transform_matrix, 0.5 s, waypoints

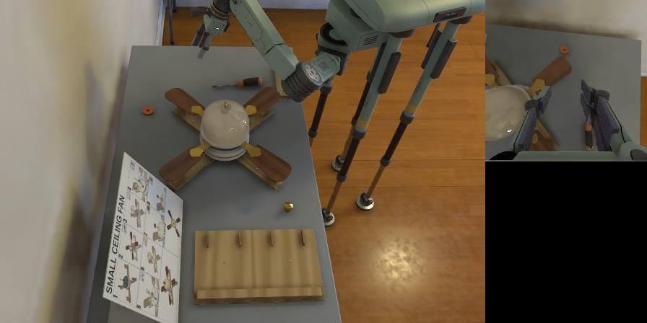R 686 -130 1066, 40 -10 -91, -24 -97 1, 51. Base. Camera 1063 1046 2042, -27 -55 -79, -92 38 5
matrix: 0.887 -0.235 0.398 0.686 -0.211 -0.972 -0.104 -0.130 0.411 0.009 -0.911 1.066; gripper: 0.051
base: 0.000 0.000 0.000

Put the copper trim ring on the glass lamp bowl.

matrix: 0.922 0.234 0.308 0.836 0.255 -0.966 -0.031 -0.146 0.290 0.107 -0.951 0.950; gripper: 0.062
